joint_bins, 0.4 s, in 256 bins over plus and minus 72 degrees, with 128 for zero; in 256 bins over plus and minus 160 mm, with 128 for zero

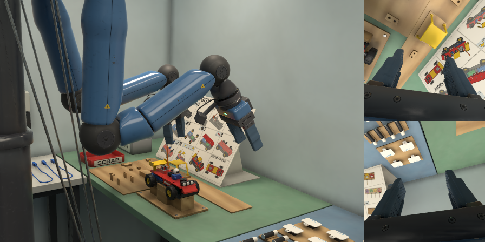R joints 11 -11 134 2 -93 -3, 439 -281 259, 50 -7 -87, 14 99 0, 68. L joints -7 7 100 0 -98 -59, 508 165 157, 15 -1 -99, 91 40 13, 67. Torso joints 796. Base. Camera -414 -1189 595, 56 80 -23, 82 -57 2

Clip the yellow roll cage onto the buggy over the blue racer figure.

128 128 128 128 128 128 186 133 143 88 129 139 86 183 128 128 128 128
